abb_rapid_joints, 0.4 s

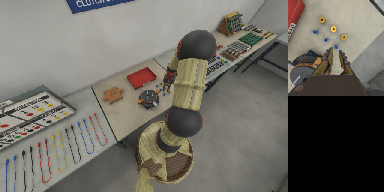R joints 44 7 36 101 0 36 6, 386 -339 103, 0 0 -100, -77 -64 0, 20. Torso joints 253. Camera 33 148 880, 44 -29 -85, -55 -83 0
MoveAbsJ [43.8,6.7,36.1,101.1,0.2,35.6,6.3], vmax, fine, tool0;
g_MoveTo 20.4;
Set_torso [252.7];

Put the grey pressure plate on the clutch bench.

MoveAbsJ [39.5,0.1,32.8,104.3,0.0,42.9,27.9], vmax, fine, tool0;
